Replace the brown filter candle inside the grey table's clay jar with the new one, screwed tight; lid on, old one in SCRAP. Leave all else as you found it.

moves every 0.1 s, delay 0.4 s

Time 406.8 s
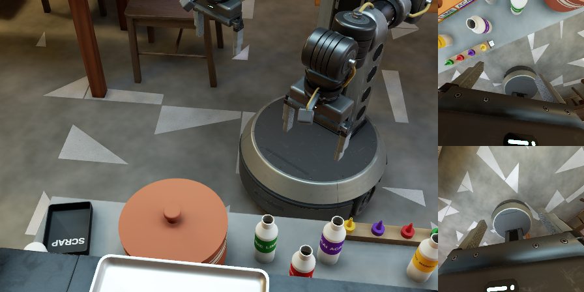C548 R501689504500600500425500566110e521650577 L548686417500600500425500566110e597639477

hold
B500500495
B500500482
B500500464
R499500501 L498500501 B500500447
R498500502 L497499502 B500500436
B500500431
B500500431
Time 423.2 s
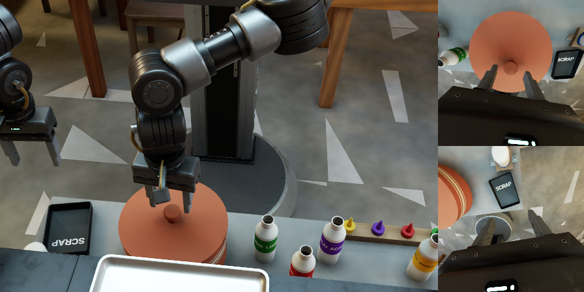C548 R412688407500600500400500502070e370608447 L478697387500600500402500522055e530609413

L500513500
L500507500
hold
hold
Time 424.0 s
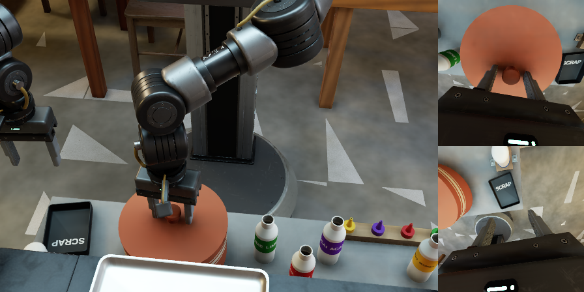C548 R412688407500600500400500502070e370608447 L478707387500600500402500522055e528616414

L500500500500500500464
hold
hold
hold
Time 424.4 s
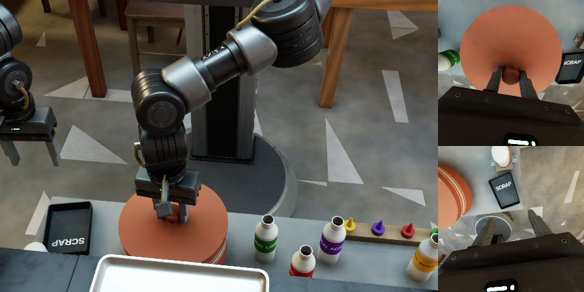C548 R412688407500600500400500502070e370608447 L478707387500600500402500522034e528616414

hold
hold
L500498500
L500493501
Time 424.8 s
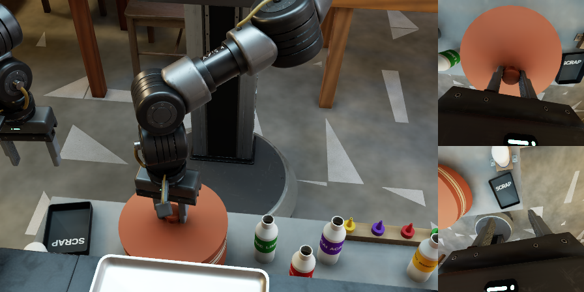C548 R412688407500600500400500502070e370608447 L478707387500600500402500522033e528616414

L500484501
L501468502
R502499501 L504456503e511467496
R509500500500499500500e506495495 L520452502e528461492
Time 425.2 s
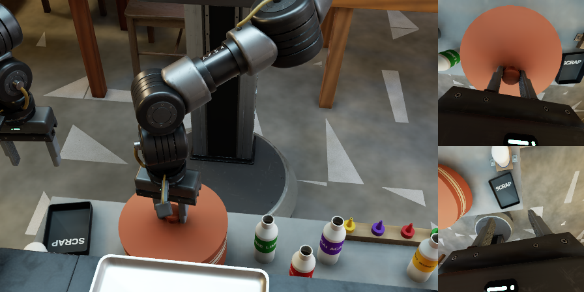C548 R412688407500600500400500502070e370608447 L478707387500600500402500522033e528616414

R519501497500498500500e513489489 L539461501e543464490
R533503493500496500500e525483481 L556475499e557475489
R546504491500495500500e535479475 L562488498e560485492
R553505490500494500500e546478472 L564494498e561490495
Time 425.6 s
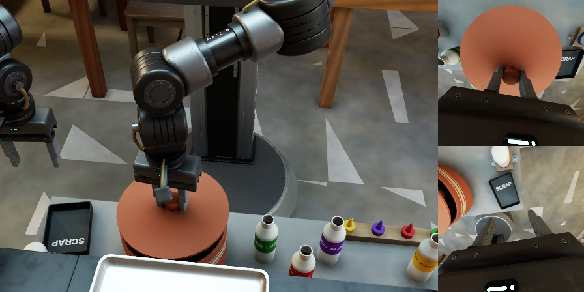C548 R412688407500600500400500502070e371608447 L479695387500600500403500522033e531609413

R555505489500493500500e548487473 L562495498e556485500
R555506489500493500500e549498475 L562496500e555486503
R556506489500493499500e549504478 L562495499e554489506
R556506489500493499500 L561496499e554493509
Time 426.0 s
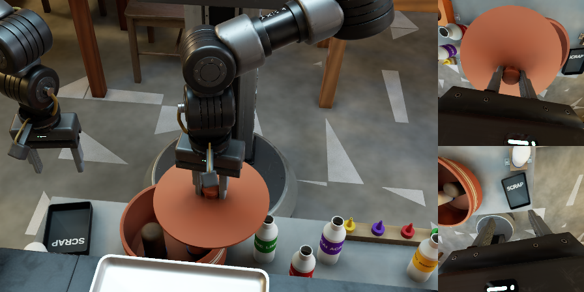C548 R427690403500600500400500497070e380602440 L500687386500600500402500522033e551599408

R556506489500493500500 L561496499e550495511
R554505490499494500500 L560496499e550495514
R550504491499494500500 L556495499e543498514
R538504493499495499500 L544496500e534497513
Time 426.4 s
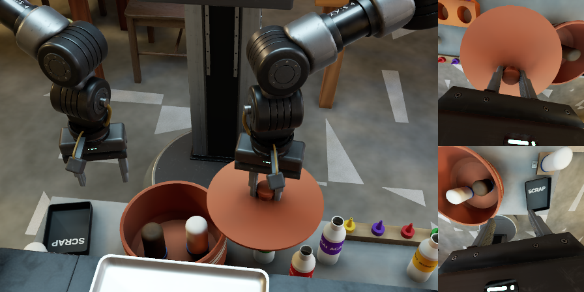C548 R449692398500600501401500487070e399599429 L525687385500600500403500522033e574595408

R525502495 L529495500e521497509
R511501498500499500500 L513496500e510497505
R504500499 Le504499502
hold
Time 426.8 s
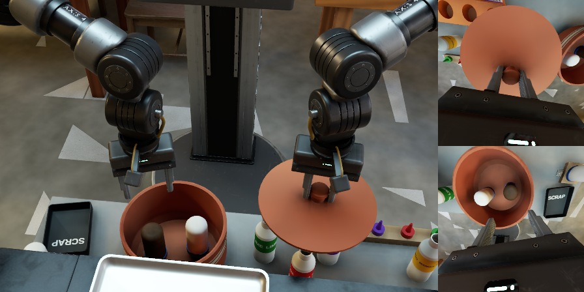C548 R470695393500600500402500478070e420601423 L549686384500600500403500522033e594593413

hold
L500497501
hold
hold
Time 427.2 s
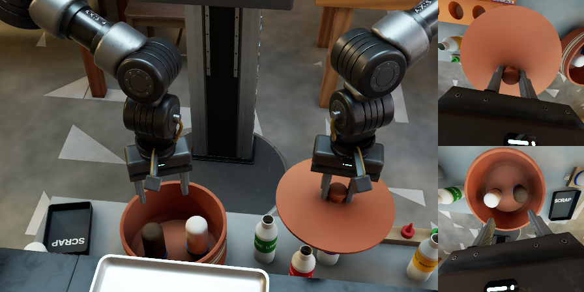C548 R474695391500600501403500477070e427602422 L554686383500600500402500522033e600593415

hold
hold
R499499502 L499496501
hold
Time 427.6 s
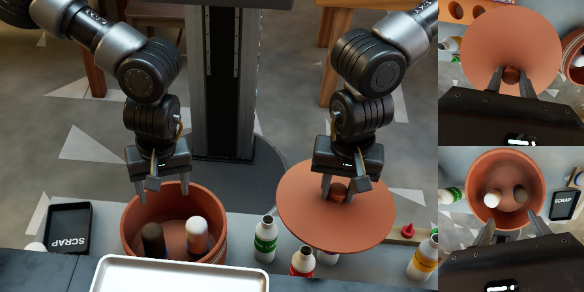C548 R475695391500600501403500477070e427602422 L554686383500600500402500522033e600593415

hold
L500496501
L500496501
hold
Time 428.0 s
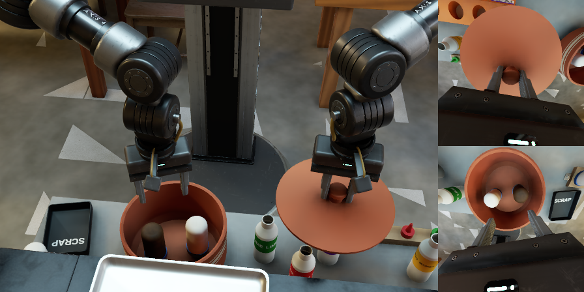C548 R474695392500600501403500477070e427602422 L554686383500600500402500522033e600593415

R500501500500501500488
R498503499500504500500
R496507498499508500500
R494510495499513500500
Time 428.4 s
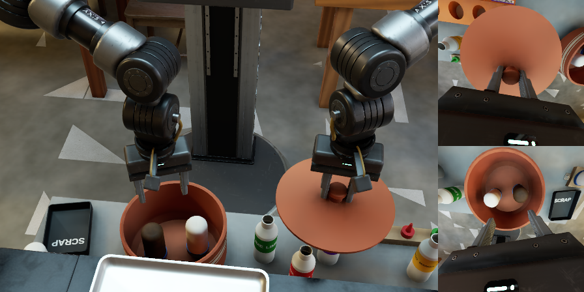C548 R474695392500600501403500477070e427602422 L554686383500600500402500522033e600593415

R493513494500516500500
R492515493500518500500
R492516493499519500500
R492516493499519499500
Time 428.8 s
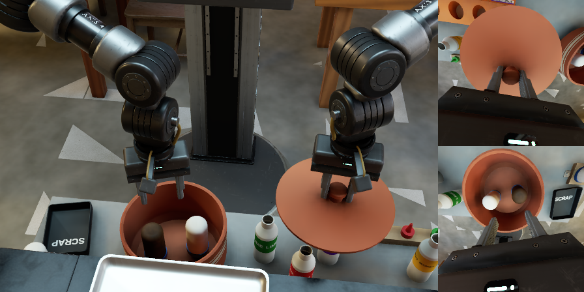C548 R473697391500600500401500484058e427604422 L554686383500600500402500522033e600593415

R493516493500518499500
R493515493500517500500
R494512494499515500500
R496508496499511500500
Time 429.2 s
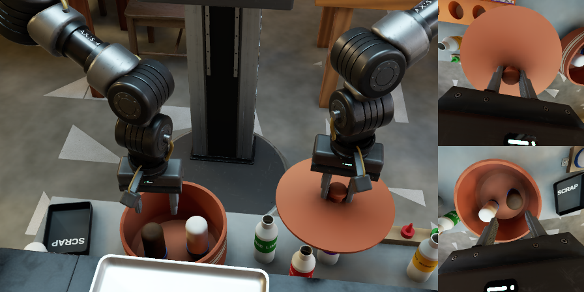C548 R470703388500600500400500509058e426610422 L554686383500600500402500522033e600593415

R497504498500506500500
R498502500
R499500500500501500500
hold
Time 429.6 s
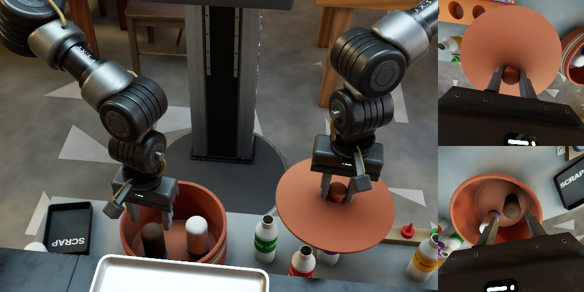C548 R468709385500600500405500532058e425616422 L554686383500600500402500522033e600593415

R500499501
hold
hold
hold
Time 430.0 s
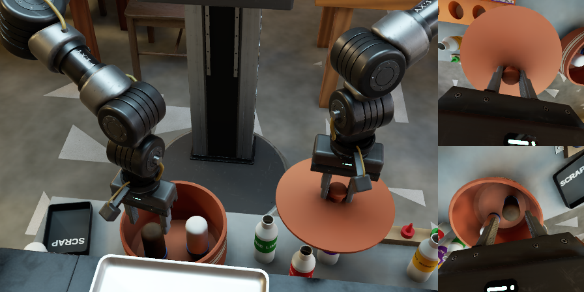C548 R467710384500600500406500535058e426617422 L554686383500600500402500522033e600593415

R500507502
R500516502
R500527502e506516501
R500532501e508519502
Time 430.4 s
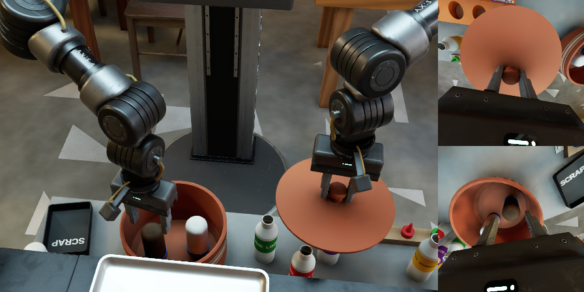C548 R467710385500600500406500535058e425617422 L554686383500600500402500522033e600593415

R500530501
R500521501
R499510501
R500503501
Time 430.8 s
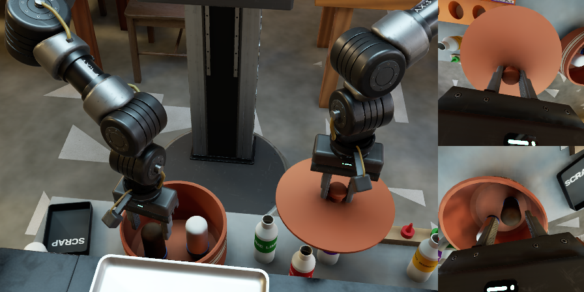C548 R467718385500600500406500535058e427621422 L554686383500600500402500522033e600593415

hold
R500499500500500500460
R500499500500500500460
R499499501499500500460
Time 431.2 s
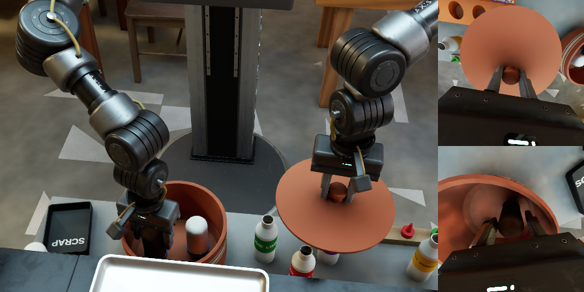C548 R467725385500600500406500535058e429627423 L554686383500600500402500522033e600593415

R500499501499500500460
R500499501500500500490
R500499501499500500490
R500499501499500500490
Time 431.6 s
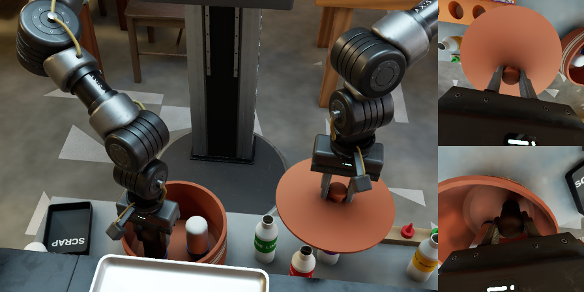C548 R467725385500600500406500535044e429627423 L554686383500600500402500522033e600593415

hold
hold
hold
hold
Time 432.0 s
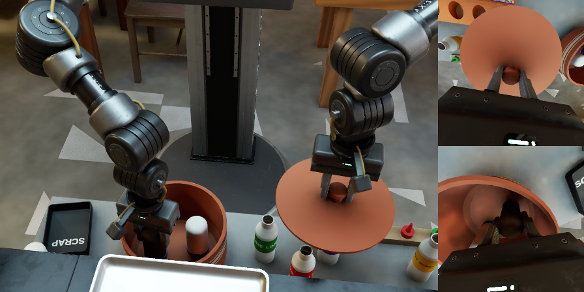C548 R467725385500600500406500535043e429627423 L554686383500600500402500522033e600593415

R500504501
R500508501500498500500
R500509501500490500500
R500509501500479500500
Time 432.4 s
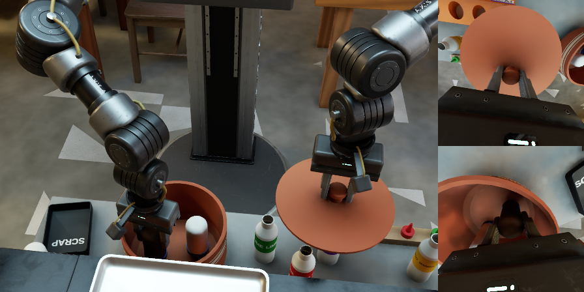C548 R467725385500600500406500535043e429627423 L554686383500600500402500522033e600593415

R500509501500472500500
R500509501500473500500
R500509501500482500500
R500509501500492500500
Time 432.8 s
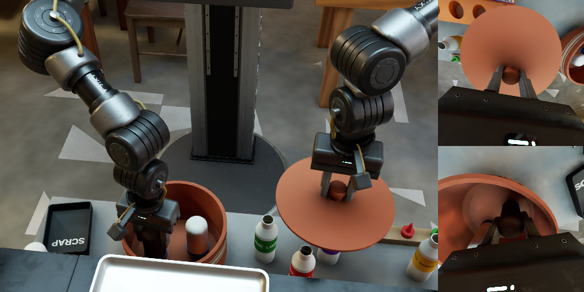C548 R467725385500600500404500528043e430627423 L554686384500600500402500522033e600593415

hold
hold
R500509501500477500500
R500509501500456500500
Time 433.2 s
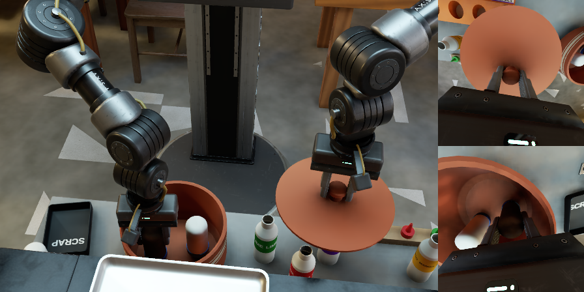C548 R467725385500600500400500500043e430625423 L554686384500600500402500522033e600593415

R500508501500444500500
R500508501500443500500
R500508501500443500500
R501507501500443500500e503500501
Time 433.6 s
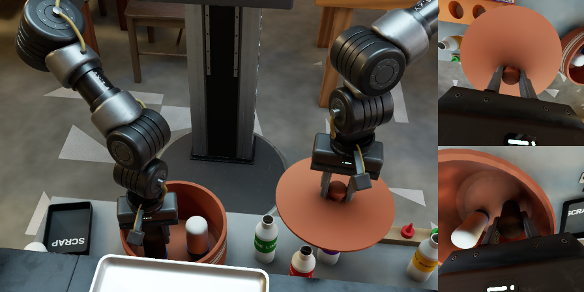C548 R467725385500600500402500480043e431625423 L554686384500600500402500522033e600593415

R501507501500443500500e501505501
R501507501500443500500e500507501
R501506501500443500500e500506501
R501506501500443500500e501504501
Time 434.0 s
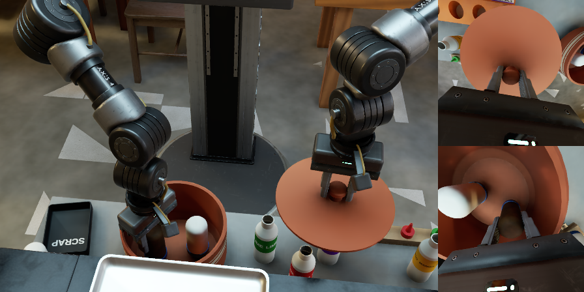C548 R467725385500600500443500418043e433620422 L554686384500600500402500522033e600593415

R501506502500443500500e501502501
R501505502500443500500e502502500
R501505502500442500500e501504500
R501505502500442500500e500504501
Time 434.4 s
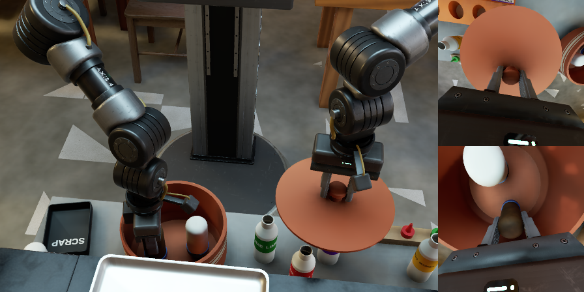C548 R467725385500600500517500402043e432620422 L554686384500600500402500522033e600593415

R501504502500442500500e502502500
R500504502500443500500e501502500
R500504502500444500500e500504500
R500503502500443500500e499505500
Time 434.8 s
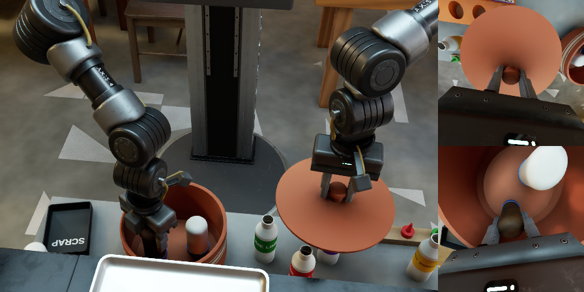C548 R467725385500600500581500442043e432620422 L554686383500600500402500522033e600593415

R500503502500442500500e501502500
R500503502500442500500e500501501
R500502502500444500500e500502500
R500502502500444500500e500501500
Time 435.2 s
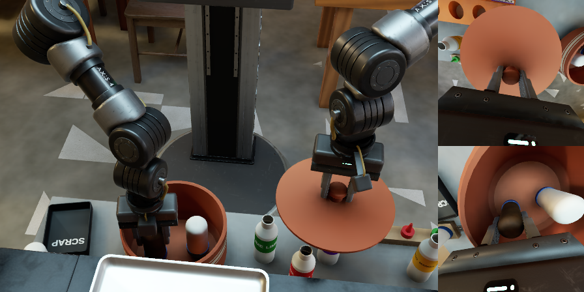C548 R467725385500600500599500516043e432620422 L554686383500600500402500522033e600593415

R500501502500443500500e500500500
R500501502500443500500e501499500
R500501502500443500500e499501501
R500500502500444500500e499500501
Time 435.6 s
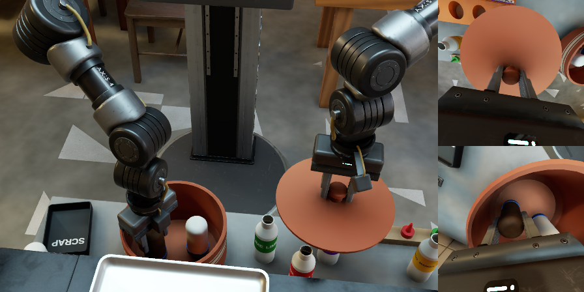C548 R467725385500600500559500581043e432620422 L554686383500600500402500522033e600593415

R500500501500443500500e502498500
R500500501500447500500
R500500501500464500500
hold
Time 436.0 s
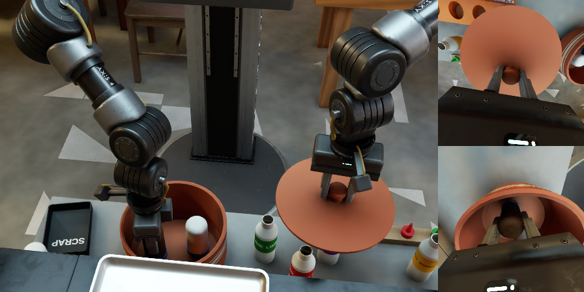C548 R467725385500600500485500599043e432619422 L554686383500600500402500522033e600593415

hold
hold
hold
R500500501500500500510
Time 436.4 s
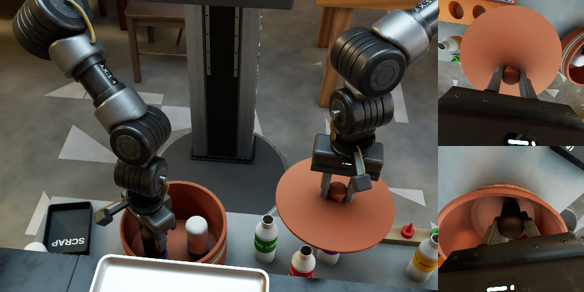C548 R467725385500600500432500573043e434617422 L554686383500600500402500522033e600593415

R500500501500500500509
hold
hold
R499499501499513500500
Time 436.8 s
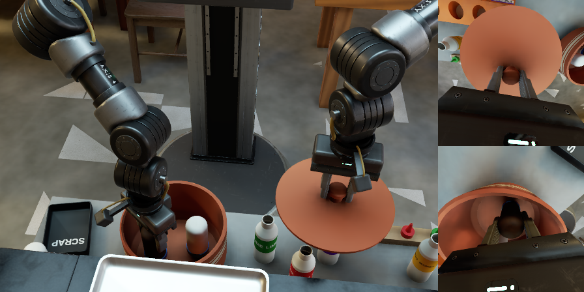C548 R467725385500600500431500573043e434617422 L554686383500600500402500522033e600593415

R499499501499535500500
R499500501500552500500
R500500500500559500500
R500499500500560500500
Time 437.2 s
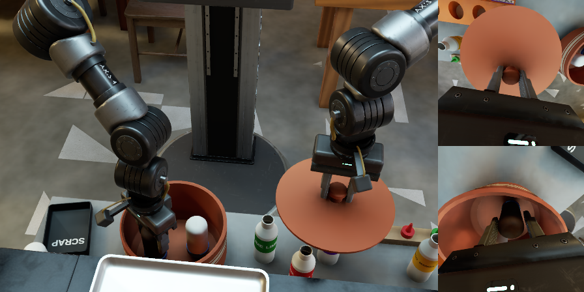C548 R467725385500600500432500573052e434617422 L554686383500600500402500522033e600593415

R500499501500560500500
R499500501500560500500
R499500501499559500500
R499500501499561500500
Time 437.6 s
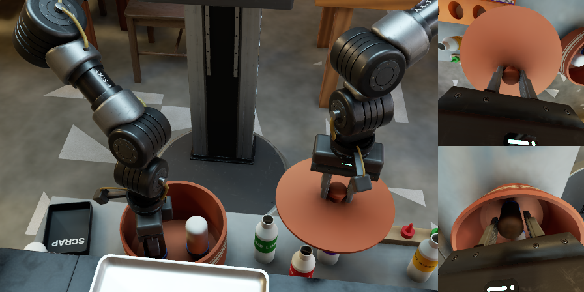C548 R467725385500600500496500600052e431622422 L554686383500600500402500522033e600593415

R500499500500560500500
R500500500500561500500
R500500501500559500500
R499500501499560500500
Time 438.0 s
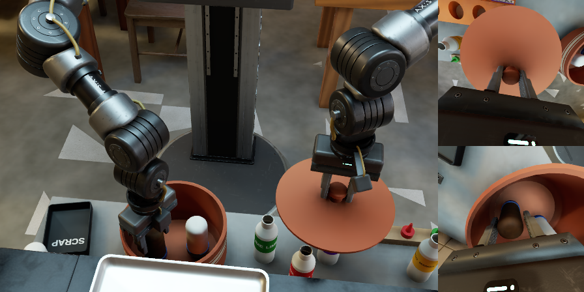C548 R467725385500600500571500571052e429628423 L554686383500600500402500522033e600593415

R499499501499559500500e498505501
R500499501500560500500e499499501
R500499501500559499500e501498498
R500500501500561500500e500501501
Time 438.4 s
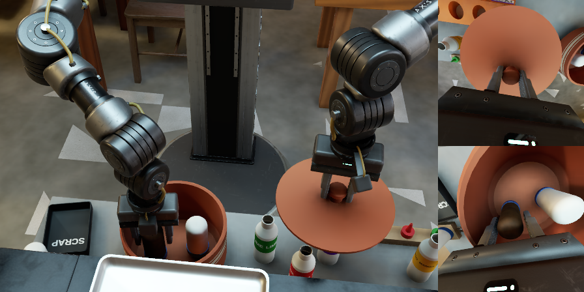C548 R467725385500600500600500495052e428633425 L554686383500600500402500522033e600593415

R499500500500561500500e500499500
R500499501500560500500e501499500
R500499501500560500500e499499501
R500499501500560500500e500499500
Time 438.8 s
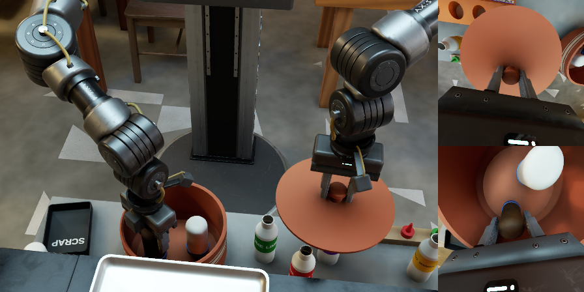C548 R467725385500600500563500423052e427634425 L554686383500600500402500522033e600593415

R500500501500560500500e501500500
R500499500500560500500e500500501
R500499500500560500500e500501501
R499499501500560500500e500500500
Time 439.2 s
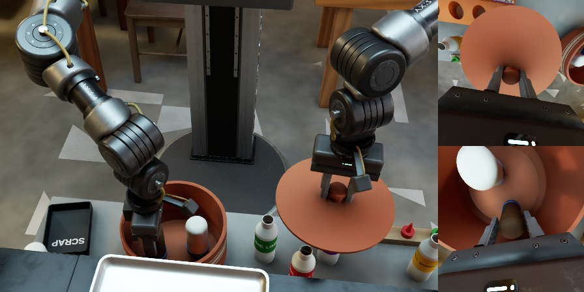C548 R467725385500600500485500401052e427634425 L554686383500600500402500522033e600593415

R500500501500560500500e499499501
R500499501499561500500
R500500501499560500500
R499500501500548499500
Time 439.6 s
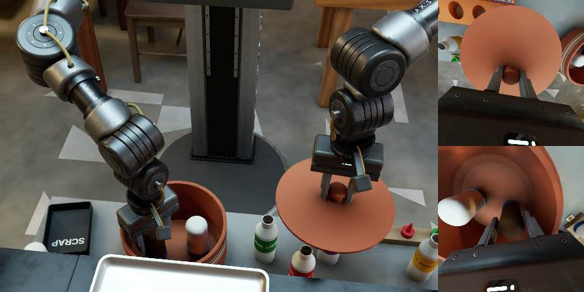C548 R467725385500600500417500444052e428635425 L554686383500600500402500522033e600593415

R499500500500526499500
hold
hold
R500499501500500500460
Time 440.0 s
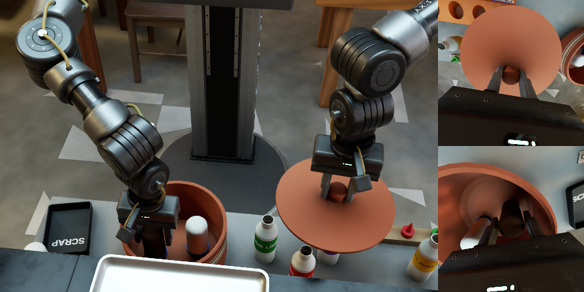C548 R467725385500600500403500523052e427637425 L554686383500600500402500522033e600593415

R500499501500500500460
R500499501500500500460
R500499501500499500460
R500499501500499500490
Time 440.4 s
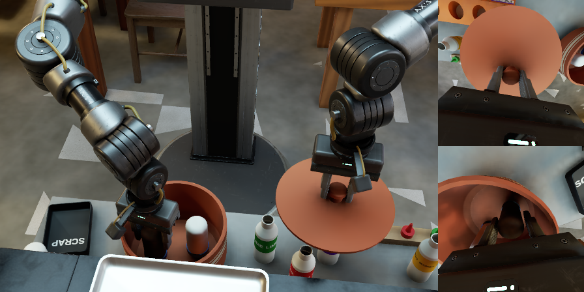C548 R467725385500600500407500536052e427638426 L554686383500600500402500522033e600593415

R500499501500500500490
R500499501500488500490
R500499501500466500500
R500499501500448500500e502488496
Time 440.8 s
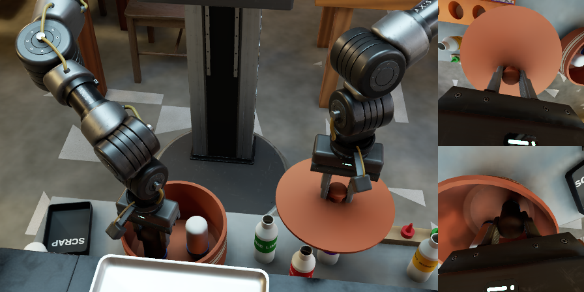C548 R467725385500600500406500535043e427638426 L554686383500600500402500522033e600593415

R500499501500441500500
R500499501500440500500
R500499501500439500500
R501499501499439500500e504484495
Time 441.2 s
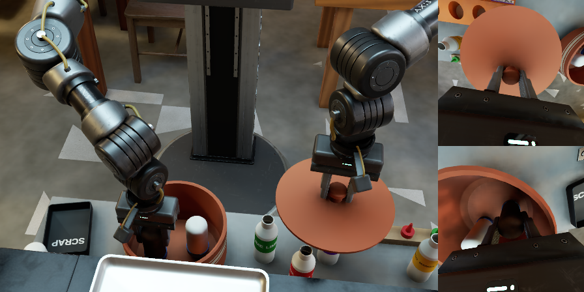C548 R467725385500600500400500507043e427637426 L554686383500600500402500522033e600593415

R501499501499440500500
R501499501499441500500
R501499501499439500500
R501499501499440500500
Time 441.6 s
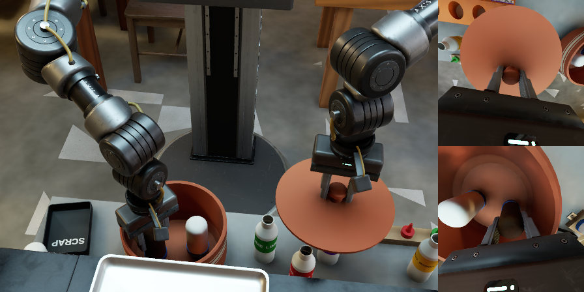C548 R467725385500600500428500430043e428632424 L554686383500600500402500522033e600593415

R501499501499440500500
R501499501499440500500e508482497
R501499502499440500500
R501499502499440500500e504491498
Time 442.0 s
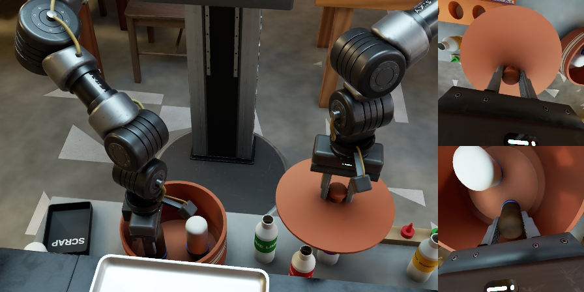C548 R467725385500600500503500400043e429626423 L554686383500600500402500522033e600593415

R501499502499440500500e498500500
R501499501499439500500e498503500
R500499502500439500500e499500501
R500499502500440500500e500499500
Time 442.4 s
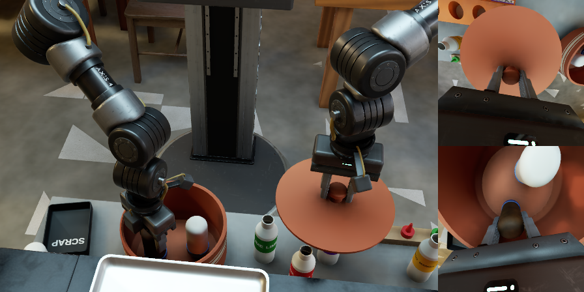C548 R467725385500600500575500434043e432620422 L554686383500600500402500522033e600593415

R500499502500440500500e499500500
R500499502500441500500e499501500
R500499501500441500500e500499501
R500499501500440500500e501499500
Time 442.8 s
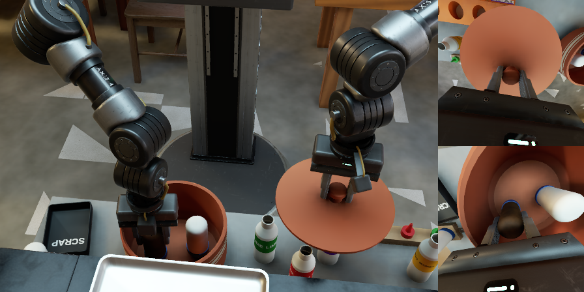C548 R467725385500600500599500513043e432620422 L554686383500600500402500522033e600593415

R500499501500440500500e498501501
R499499501500440500500e498501500
R499499501500440500500e500498500
R499499501500440500500e500499500
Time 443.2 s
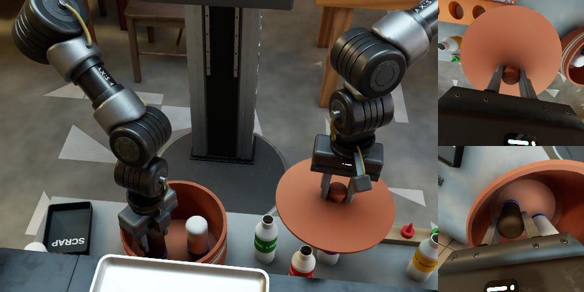C548 R467725385500600500558500582043e432619422 L554686383500600500402500522033e601593415

R499499501500440500500
R499499501500452500500
R499499500500474500500
hold
